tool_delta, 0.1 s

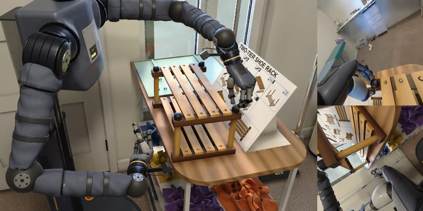R -64 677 883, -20 -56 80, 32 74 60, 96, tips 15 -12 123, 21 106 124, 4 106 125, -13 107 122, -28 104 102. L 261 589 917, 0 100 0, -57 0 82, 17, tips 15 -31 124, 24 -63 125, 7 -63 125, -10 -41 66, -21 -39 59. Base. Camera 806, 0 55 84, 100 1 0

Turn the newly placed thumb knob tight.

R500500500t500500500i500500500m500500500r500500500l500500500 L500499500500500456499t500500500i499500500r500500500l500500500 B500500500
